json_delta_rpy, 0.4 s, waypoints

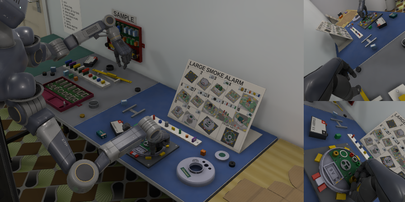R 543 -156 22, 2 3 -100, 55 83 4, 3, tips 17 34 105, 18 61 109, 7 43 73, -10 40 65, -21 39 59. L 526 455 116, 0 0 -100, -49 87 0, 12, tips 15 -28 124, 15 -65 125, 7 -44 74, -10 -40 66, -21 -39 59. Base. Camera 208 -1402 1070, 21 82 -53, 97 -25 -1

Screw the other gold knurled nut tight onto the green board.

{"right": {"position": {"x": -5.4, "y": 2.0, "z": -2.3}, "rotation": {"roll": -0.2, "pitch": 0.0, "yaw": -42.1}, "grip": 0.00, "thumb": {"thumb_x": 1.1, "thumb_y": 4.9, "thumb_z": -2.5}, "index": {"index_x": 2.0, "index_y": -10.0, "index_z": -4.0}, "middle": {"middle_x": -0.3, "middle_y": 0.0, "middle_z": -4.7}, "ring": {"ring_x": 0.0, "ring_y": -0.1, "ring_z": -4.3}, "little": {"little_x": 1.1, "little_y": 1.0, "little_z": -3.3}}, "left": {"position": {"x": 0.9, "y": 1.3, "z": -1.2}, "rotation": {"roll": 0.0, "pitch": 0.1, "yaw": 0.0}, "thumb": {"thumb_x": 0.0, "thumb_y": -0.1, "thumb_z": 0.0}, "index": {"index_x": -0.6, "index_y": 0.0, "index_z": 0.1}, "middle": {"middle_x": -0.1, "middle_y": -0.1, "middle_z": -0.9}, "ring": {"ring_x": 0.0, "ring_y": 0.0, "ring_z": -0.5}, "little": {"little_x": 0.2, "little_y": 0.0, "little_z": 0.1}}, "base": {"forward": -0.2, "left": 0.0, "turn_left": 0.0}}
